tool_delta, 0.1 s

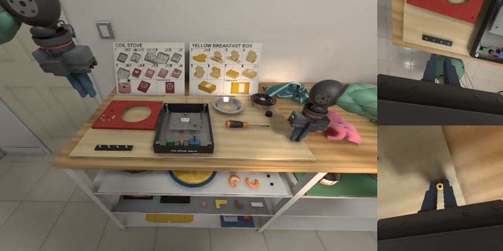R 444 450 433, 0 100 0, 98 0 -19, 13. L -292 212 389, 0 99 14, 100 0 -2, 15. Base. Camera 476, 0 66 75, 100 0 0

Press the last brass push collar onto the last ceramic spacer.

R500500500500500500487 L500500500 B500500500
